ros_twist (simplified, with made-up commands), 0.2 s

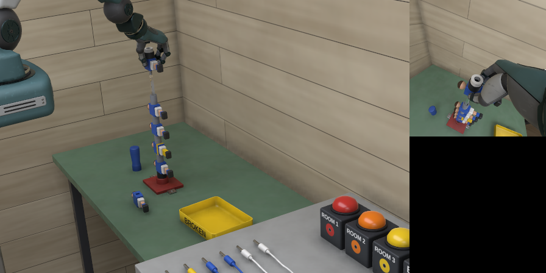R 540 255 1095, 3 40 -91, 100 -6 0, 17, tips 15 29 124, 21 61 125, 4 62 125. Base. Camera -279 -1469 1600, 46 81 -37, 85 -52 -8

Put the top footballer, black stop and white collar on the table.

twist: {linear: {x: 0.040, y: -0.009, z: 0.104}, angular: {x: 0.00, y: 0.00, z: -0.02}}
gripper: {position: 0.002}
thumb: {thumb_x: 0.000, thumb_y: 0.000, thumb_z: 0.000}
index: {index_x: 0.000, index_y: 0.000, index_z: 0.000}
middle: {middle_x: -0.001, middle_y: -0.005, middle_z: -0.001}
cmd_vel: {linear: {x: 0.000, y: 0.000}, angular: {z: 0.00}}
